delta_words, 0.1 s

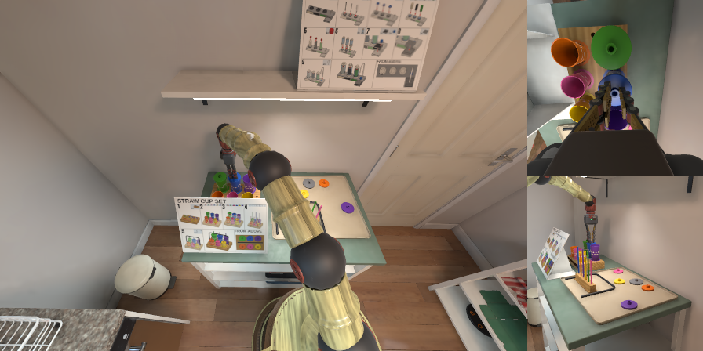R -166 734 664, 0 100 0, 5 0 100, 16. Base. Camera 915, 0 75 67, 100 0 0

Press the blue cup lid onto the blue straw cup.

R near 1 tipaway 0 open 18 B500500500
